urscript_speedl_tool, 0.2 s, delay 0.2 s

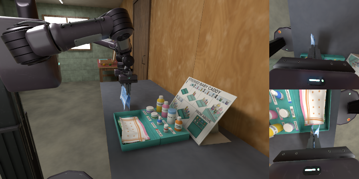R -37 302 826, 0 100 1, -96 1 -27, 2. L -91 302 1016, 1 100 0, 96 -1 27, 2. Base. Camera 493, 0 32 95, 100 -1 0

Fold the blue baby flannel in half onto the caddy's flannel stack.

speedl(in_tool([0.000, 0.000, 0.000, 0.00, 0.00, 0.00]), a=5) # right
rq_move(255) # right
speedl(in_tool([0.000, 0.000, 0.000, 0.00, 0.00, 0.00]), a=5) # left
rq_move(255) # left
set_base([-0.032, -0.115, 0.00])
